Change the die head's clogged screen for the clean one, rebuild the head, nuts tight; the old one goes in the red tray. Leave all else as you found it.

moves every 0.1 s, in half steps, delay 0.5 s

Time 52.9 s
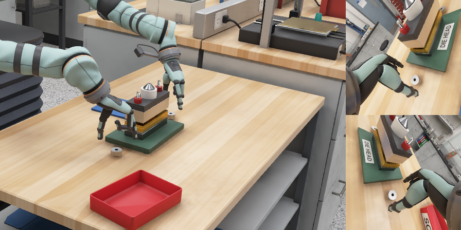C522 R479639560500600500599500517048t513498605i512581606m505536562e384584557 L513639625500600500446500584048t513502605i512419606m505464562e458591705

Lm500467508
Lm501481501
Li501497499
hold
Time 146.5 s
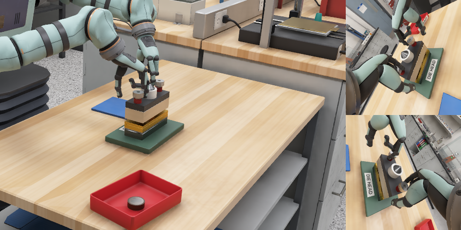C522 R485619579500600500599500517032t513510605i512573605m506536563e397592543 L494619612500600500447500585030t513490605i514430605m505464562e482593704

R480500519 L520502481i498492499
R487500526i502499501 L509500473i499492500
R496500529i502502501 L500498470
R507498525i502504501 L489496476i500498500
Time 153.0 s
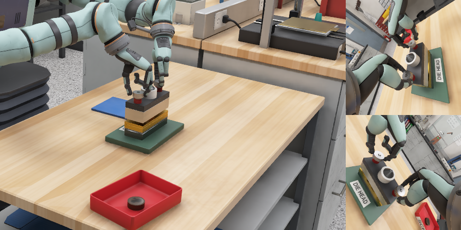C522 R489617580500600500599500485015t504521603i513560605m506537555e403588546 L502617605500600500475500597014t515478604i512441605m506463555e481593697

R499498501501412499500t501500500 L499498501500412500500i500501500m500500501
R500498503501446499500 L499498501501446499500
R500496503499482499500
L496494502
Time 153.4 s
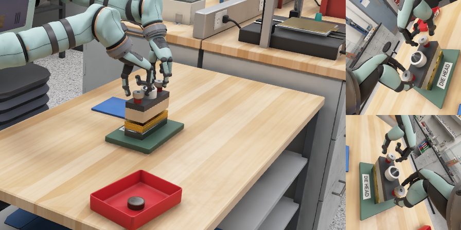C522 R489618580499600500592501540023t511515604i513564605m506537560e402590546 L502618605500600501428499569022t514485604i513436605m506464561e481589693

R496494504 L496494502500500500500
hold
R499498501500500500500
hold
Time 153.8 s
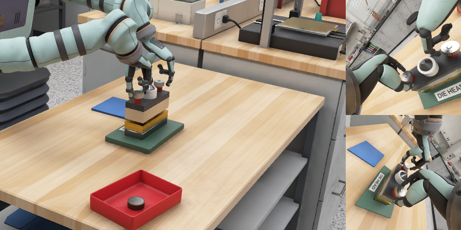C522 R489618580500600501561499580022t512515604i513564605m506537562e407591551 L503618605500600500403500525021t513484604i513437605m506464562e480586685

Rt501503500i500498500 L497498503t500498500i500502500
R496498502t501505500i500496500 L497498503t500496500i500505500
R496500502i500496500 L496500502
Rt500504500i500496500 Lt500496500i500505500
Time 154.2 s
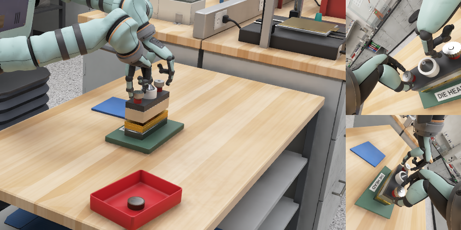C522 R489617580500600500561500580022t512515604i513564605m506537562e407591551 L502617605501600501403500525021t513484604i513437605m506464562e480586685

Rt500504500i500496500 Lt500496500i500505500
Ri500496500 Li499500500
Rt500504500i500501500 Lt499500500i500502500
Rt500502500 Lt500491498i501511497m500500499
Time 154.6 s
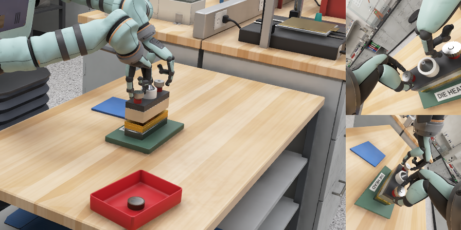C522 R489618580500600500561500580018t513518604i513561605m506537562e407591551 L502618605500600501403500525018t513482604i513440605m506464562e480586685

R497496500500504500500t500508498i501491498 L499498501499506501500t501482495i503521493m500500497
R499496501500530500500t502517495i503481495m500500497 L497498503499542501500
R497496503500558500500t503524491i504474491 L497496503500578500500t501490498i502511497m500500497
R497496503500568500500i503476491 L499496504500594500500i502512497m500500497
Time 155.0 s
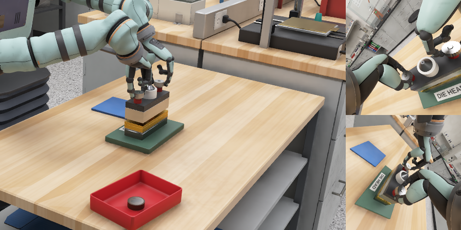C522 R489618580500600500561500580013t513522605i513558605m506537562e407592551 L502618605500600501403500525015t513480604i512441606m506464562e480586685

R497496500500570500500t506524491m500500497 L499496504500598500500t499488497i502515496
R497496500500570500500t509524491 L500496503499598501500t498486495i503518494m500500497
R498496496499570499500t512524491m500500497 L500496500499598501500t498484495i504521493
R497496494499572499500 L497496497499598501500t495482494i504524491m500500497
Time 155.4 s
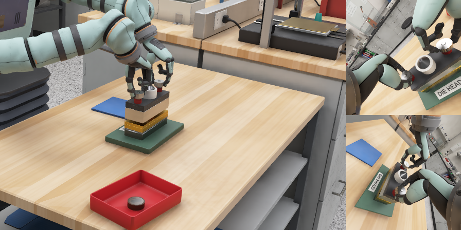C522 R489618580500600500577500564010t510524604i515557605m506537560e404592548 L502618605500600501415500553011t514477604i512444605m506464559e481589691

R495496493500568500500t515525491m500500497 L491496495499594501500t499482493i505526489
R495494490499544499500t514527490i503480492 L488496495497560500500i505525490m500499498
Rt509526490i502481493m500500498 Lt503487494
Lt504485494i505524490
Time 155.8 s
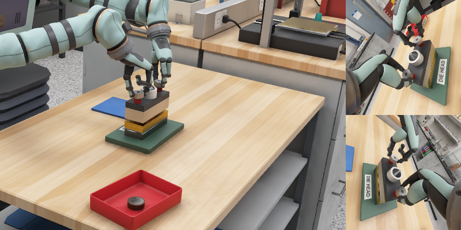C522 R489618581500600500599500517010t504523604i513555605m506537557e401589545 L504618606500600501473499596008t515474603i512443605m506463556e481592697

Rt508527489m500501499 L480494498501504501500
Lt504484494
Li505525490
hold
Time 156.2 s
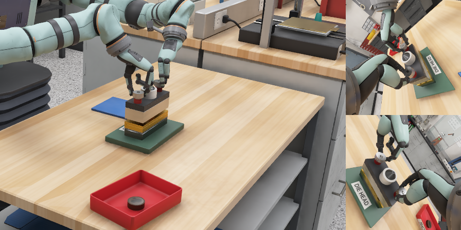C522 R490618581500600500599500485010t512523604i516553604m506537554e402587545 L505618605501600499516501599002t511469602i512446605m506463553e481592692

Rt506525490i503482493 Lt504483493
Rt503512497i501491498 L479494499t503486495i504522492
R493492490t499500500i499500500 L476492500t502498499i502509497m500501504
R491490492t499499500i499501500 L475492501t502511502i501495500m499501508
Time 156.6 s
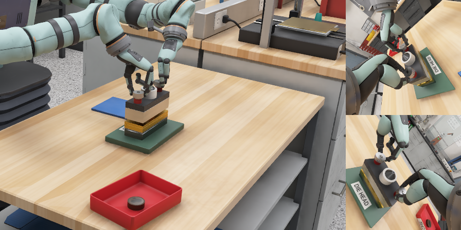C522 R490618582500600500599500485010t513523604i513554605m506538553e402587545 L505618605500600500517500599002t511469602i513446605m506463553e481592692

Rt499499500i499501500 Lt502515502i500492500
Rt499499499i500501499 Lt504514502i500492500
Rt499497500i500500499 Lt504509501i500494500m500500502
R501500501500482503500t499493500i500502499m500499504 L501500501501474501500t501503500i500498500m500500502
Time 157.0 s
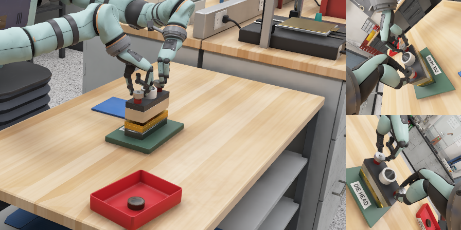C522 R490618581500600500599500485011t514522605i514555605m506538553e402586545 L505618605501600500517500599003t511470602i512445605m506463554e481592692

R501500501500452503500t499495500i500503499m500500505 L501500501501432501500t500499500
R499496501500434500500i501504500m500500505 L499498501500408500500i500501500e505498524
R497496500501430499500t500499500i500501500m500500505 L496494502499404499500
R497496500501430499500m500499504 L497494500500404500500
